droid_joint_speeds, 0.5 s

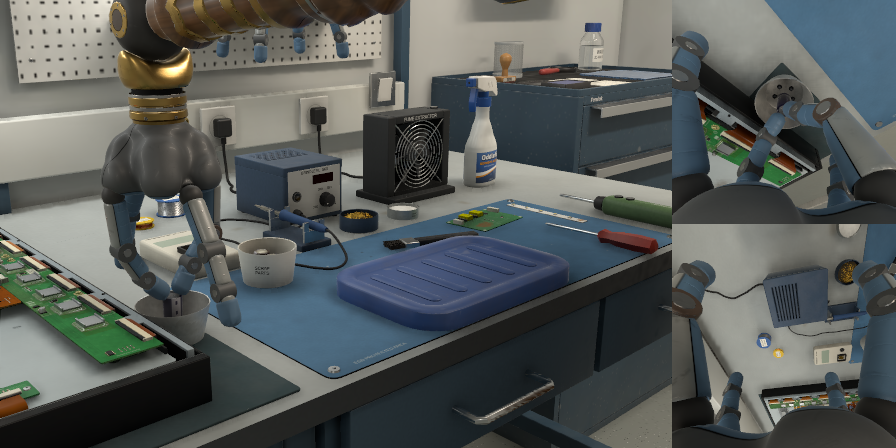R joints 52 90 -81 89 90 -99 -44, 746 -359 1090, 0 0 -100, 17 99 0, 195, tips 0 -110 179, 109 0 179, 0 109 179, -109 0 179. L joints 37 80 -96 78 81 -81 87, 791 228 870, 0 0 -100, -71 -70 0, 3, tips 0 12 178, 116 0 177, 1 -11 178, -121 0 175. Torso joints 330. Camera 544 1024 1168, 8 -96 -27, -100 -8 -1

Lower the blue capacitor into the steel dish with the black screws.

[0.00, 0.00, 0.00, 0.00, 0.00, 0.00, 0.00, 0.00, 0.000, 0.000, 0.000, 0.000, 0.000, 0.000, 0.000, 0.000, 0.000, 0.000, 0.000, 0.000, 0.00, -0.02, -0.01, -0.01, -0.02, 0.01, 0.00, 1.00, 0.000, 0.000, 0.000, 0.000, 0.000, 0.000, 0.000, 0.000, 0.000, 0.000, 0.000, 0.000, 0.000]
